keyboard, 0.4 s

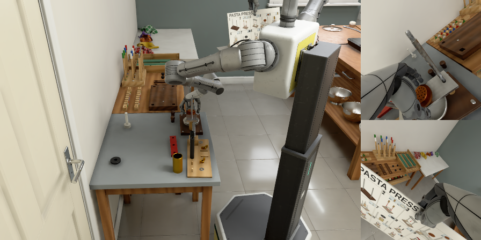R 479 446 2108, 10 97 -21, -44 23 87, 0, tips 17 44 133, 26 56 136, 7 56 135, -11 46 60. L 58 905 1631, 0 100 -1, 100 0 3, 67, tips 12 -9 134, 26 -93 135, 7 -92 136, -11 -44 66. Base. Camera 1007, 0 51 86, 100 0 0

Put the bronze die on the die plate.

L> r11 x1 thumb 0 -1 0 ring 0 1 2
